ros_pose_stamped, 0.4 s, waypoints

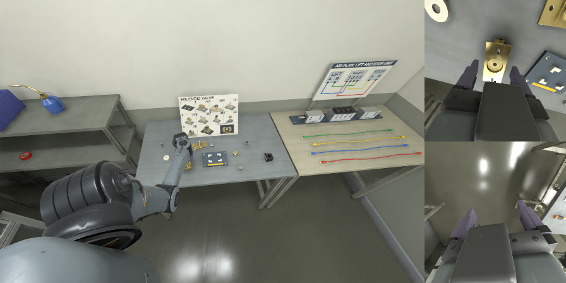R 330 -457 312, 0 0 -100, 0 -100 0, 94. L 260 646 59, -1 1 -100, 99 -12 -1, 72. Base. Head 66 52. Camera 191 69 949, 25 57 -78, 91 -41 0
right_pose: {position: {x: 0.3301, y: -0.4568, z: 0.3119}, orientation: {x: 1.000, y: 0.000, z: 0.000, w: 0.000}}
right_gripper: {position: 0.0940}
left_pose: {position: {x: 0.2600, y: 0.6458, z: 0.0588}, orientation: {x: -0.749, y: -0.663, z: 0.000, w: 0.004}}
left_gripper: {position: 0.0720}
base: {forward: 0.0000, left: 0.0000, turn_left: 0.000}
head: {pan: 1.151, tilt: 0.902}

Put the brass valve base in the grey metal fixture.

right_pose: {position: {x: 0.3303, y: -0.4566, z: 0.3120}, orientation: {x: 1.000, y: 0.000, z: 0.000, w: 0.000}}
left_pose: {position: {x: 0.2595, y: 0.6464, z: 0.0255}, orientation: {x: -0.747, y: -0.665, z: -0.001, w: 0.003}}
base: {forward: 0.0000, left: -0.0001, turn_left: 0.000}
